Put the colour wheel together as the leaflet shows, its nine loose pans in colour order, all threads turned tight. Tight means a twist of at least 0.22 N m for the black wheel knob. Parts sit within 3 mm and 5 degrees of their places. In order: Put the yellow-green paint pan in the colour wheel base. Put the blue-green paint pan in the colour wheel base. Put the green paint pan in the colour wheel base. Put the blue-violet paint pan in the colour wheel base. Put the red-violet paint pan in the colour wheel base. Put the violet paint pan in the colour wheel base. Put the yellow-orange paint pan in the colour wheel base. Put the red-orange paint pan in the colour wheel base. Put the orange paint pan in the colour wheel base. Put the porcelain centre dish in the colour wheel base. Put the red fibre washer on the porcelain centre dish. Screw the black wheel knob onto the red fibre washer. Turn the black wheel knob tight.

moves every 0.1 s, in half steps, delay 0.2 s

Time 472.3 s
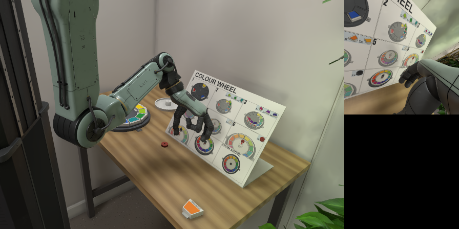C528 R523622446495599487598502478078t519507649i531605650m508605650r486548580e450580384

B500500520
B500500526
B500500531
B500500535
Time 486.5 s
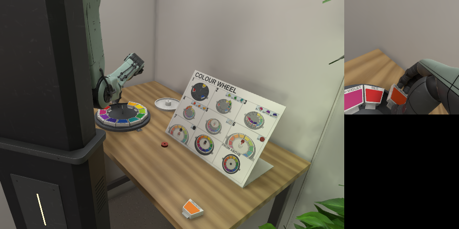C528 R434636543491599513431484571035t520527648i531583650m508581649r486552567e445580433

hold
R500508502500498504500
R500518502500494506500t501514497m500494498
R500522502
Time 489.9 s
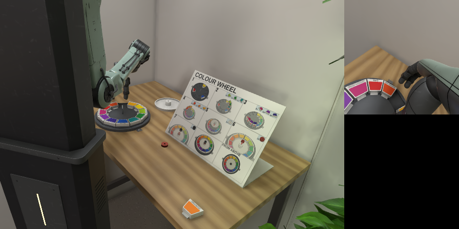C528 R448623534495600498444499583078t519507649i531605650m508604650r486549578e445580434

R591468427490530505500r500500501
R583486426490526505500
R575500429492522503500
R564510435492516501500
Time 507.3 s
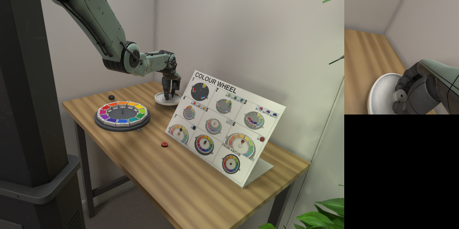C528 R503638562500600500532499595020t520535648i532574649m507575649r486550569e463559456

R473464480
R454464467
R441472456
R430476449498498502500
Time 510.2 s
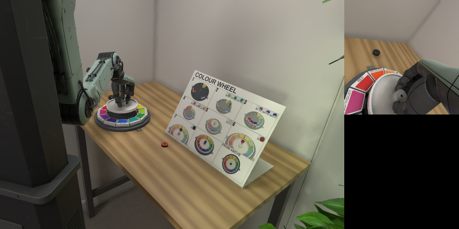C528 R449632523500600502532498595020t520535648i532574649m507575649r486552567e437580406

R502510500
R500512500t501523493i497487496m500489496
R500510500
R500510498
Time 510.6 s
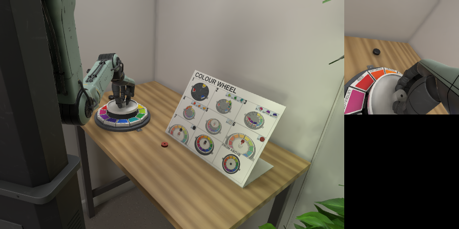C528 R449633523500600502532498595020t520535648i532574649m507575649r486552567e437580406

R500508498
R500506500
hold
hold
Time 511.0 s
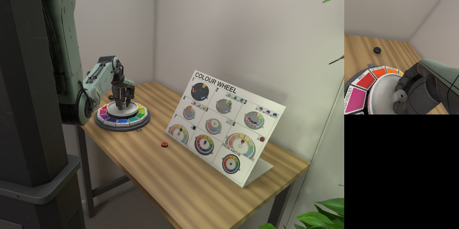C528 R449636523500600502532498595020t519535648i531574650m507575650r486552567e437580406

hold
R500506498
R500514498
R500520500
R500522500t503523493
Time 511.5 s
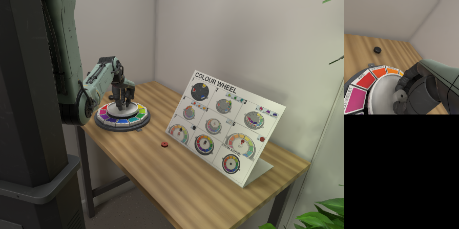C528 R449637523500600502532498595020t519535648i531574650m507575650r486552567e437580406

R500518500
R500512500
R500506500
R500502500
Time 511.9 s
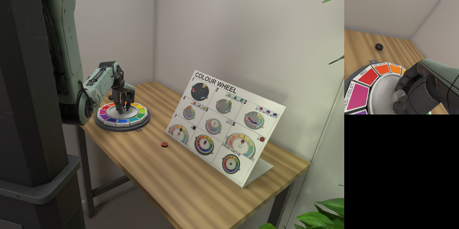C528 R449641523500600502532498595020t519535648i531574650m507575650r486552567e437580407

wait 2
Rt502512497i498493498m500494498
Rt500501500i500500501m500499500
Rt500499500i500501500m500501500
hold
R500500498t500500499i500501499m500501499
R500496498t500499500i500501500m500501500
R500488500t500495500i500505500m500505500r500500501
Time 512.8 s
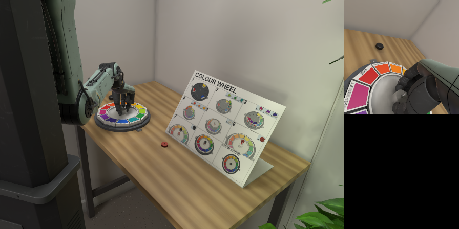C528 R449642523500600502532498595024t519533649i531576650m507577650r486552567e437580407

R500478500t501492500i499511500m500510500r500498505
R500468500i499511500m501510500r500496508
R500460500i499506500m501506500r500497508
R500458500r500499507
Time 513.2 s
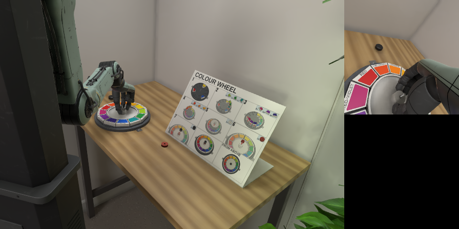C528 R449638523500600502532498595038t519527648i531584650m507584650r486551570e437580406

R500462500r500500505
R500478500
hold
hold
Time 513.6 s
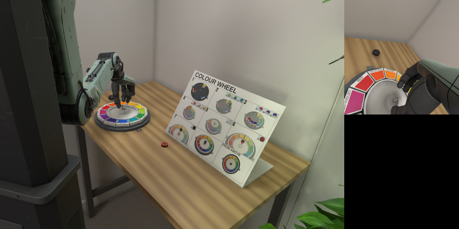C528 R449631523500600502532498595044t519525648i530588650m508588650r486549578e437580406

R500500500
Rt500496501i499506501m499495498
Rt500485503i497518503m498480485
Rt500472501i495527501m499466461
Rt500470499i493529498m500472451
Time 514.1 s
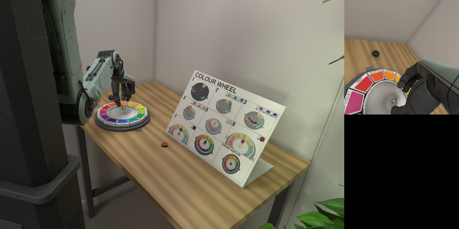C528 R449630523500600502532498595045t519524648i530589650m508587649r486549579e437580407

Rt500477497i493520496m502487459
Ri494510497m501497482
Ri497503499m501499493
Rm500500496
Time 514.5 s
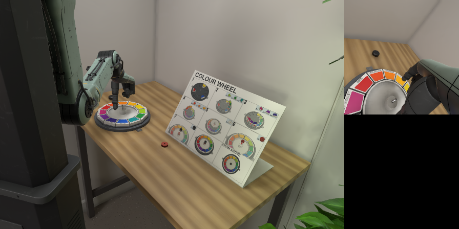C528 R449630523500600502532498595080t519489648i522624649m508553595r486549579e437580406

R502498498500498500500t500501501i499493502
R513486485500494500500t500505501i499490501
R528474472500488500500t500509501i500489501
R541482459500482500500t500511501i500491500
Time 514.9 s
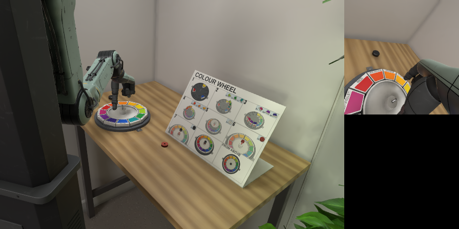C528 R450629523500600502531498595081t519487647i519621650m508552590r486549579e437580405

R550494448500478500500t500510501i500491500
R556504442498476500500t500507499i500490500
R560506440498476500500t500505499i500490496
R562512437500474500500t500507499i500490490
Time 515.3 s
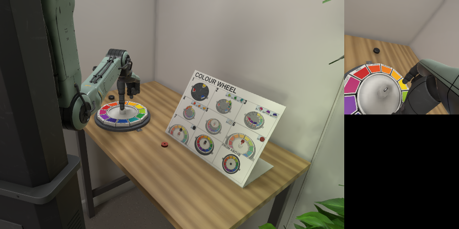C528 R457626514500600502520498598062t519500650i519609650m508552589r486549579e436580400

R564514437500472498500t500508499i501490485
R564520435500472498500t500509495i502491485
R566522435500472500500t501510488i502497492
R567526433500472500500t502511482i501496496
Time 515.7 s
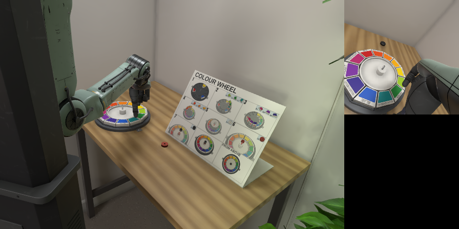C528 R473629499500600502497498600044t519509648i520593637m508552589r486549579e433580395

R569528431500472498500t502510485
R571530429500470498500t501504492
R573532427498468500500t500503497
R566534435498472500500t499499502i500498499
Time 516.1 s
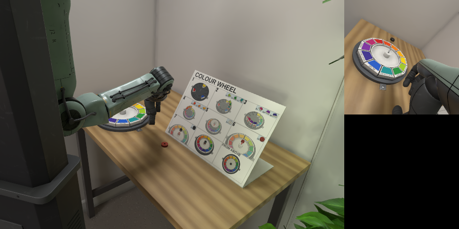C528 R487634484499600504475496597028t522523630i522588631m508552589r486549579e435580399

R553536450498478500500t500503501i501494498m500500498r500500498
R532536468496486498500t501500499i500500499m500500501r500500501
R515532485496494498500t501500499i500500501m500500501r500500501
R504520496t501501499i500503501
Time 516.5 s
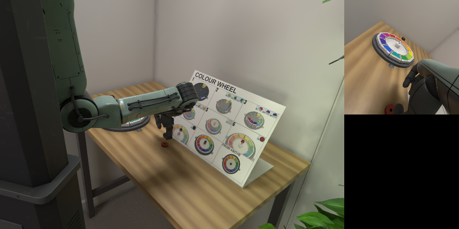C528 R499641472498600506459494591026t521524631i522585630m508552589r486549579e442580403

hold
Ri500501500
hold
hold
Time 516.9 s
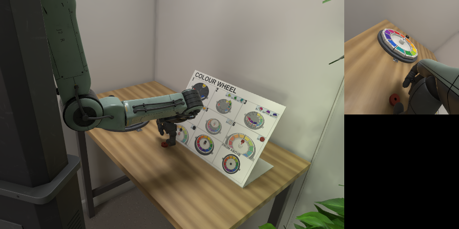C528 R501646470498600504456496590025t522525629i523586630m508552590r486549580e444580403

R500512500498498500500
R500524500
R502530500
R502532500
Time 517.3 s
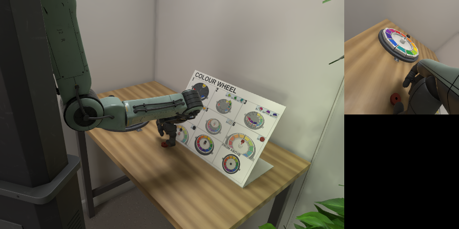C528 R501647470498600503455497589024t522526629i523587630m508552590r486549580e445580404

R500524500
R500516500
R500508500
hold
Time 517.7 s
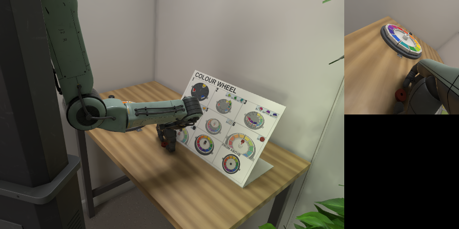C528 R502653470498600503455497589024t522526629i523587630m508552590r486549580e446580404

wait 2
Rt499499500
hold
Rt499499501
R500502500
Ri499501500
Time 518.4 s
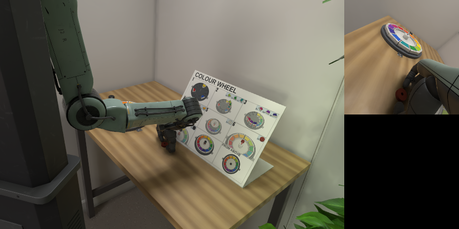C528 R502654470499600503456497590024t522526628i522587630m508552590r486549580e446580404

Rt500501501i500499500
Rt500505500i501495500
hold
Ri501495500
Ri500495500
Rt500502500
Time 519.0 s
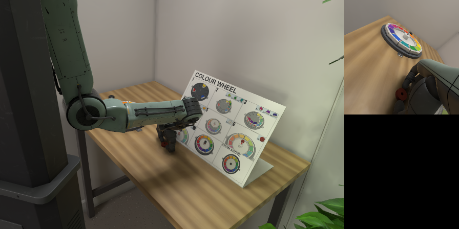C528 R502654470499600503455497589019t522529628i523582630m508552590r486549580e446580404

Rt500502500i500496500
Rt500503500i501496500
Rt500504501i501496501
Rt500504501i500499501
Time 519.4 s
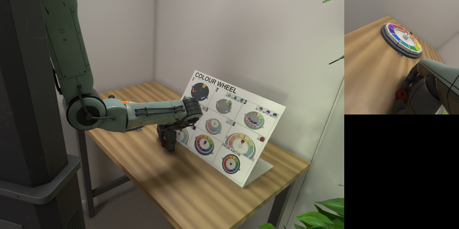C528 R502654470498600503455497589013t522532628i524577630m508552590r486549580e446580404

Rt500501500i500499500m500500499r500500499
Rt500503498i500497498m500500497r500500497
R498502500t500503498i500495497m500499496r500500496
R498494500m500500496
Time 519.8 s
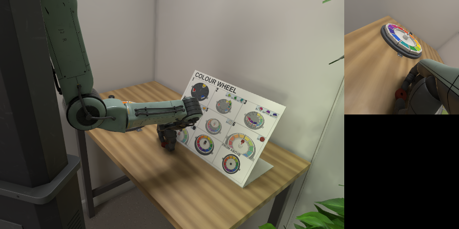C528 R502654470498600503455497589011t522534628i524576630m508552589r486549579e446580404

R500486500t500504499i501494498m500500496r500500497
R500482500m500500496r500500497
R500480500
R500480500m500500496r500501497
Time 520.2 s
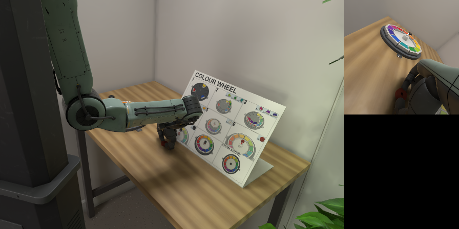C528 R502652470498600503455497589010t523535628i524575630m508552584r486549575e446580404

R500480500
R500480500m500500496r500501497
R500480500
Rm500501497r500501497
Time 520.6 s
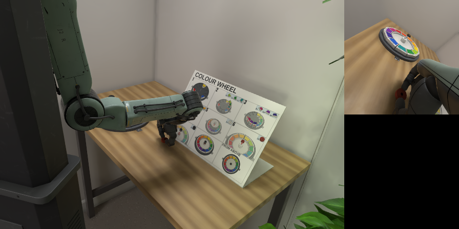C528 R502647470499600503455497589010t523535629i524575630m508552580r486550572e445580404

hold
R500500500
Rm500501499r500501499
R498496502
R487478515
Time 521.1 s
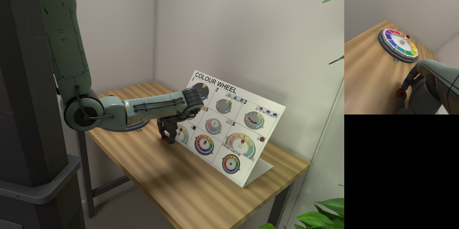C528 R502645470498600503455497589010t523535629i524575630m508553576r486551568e445580404

R474460530
R457460547498500498500
R444466562
R437468573
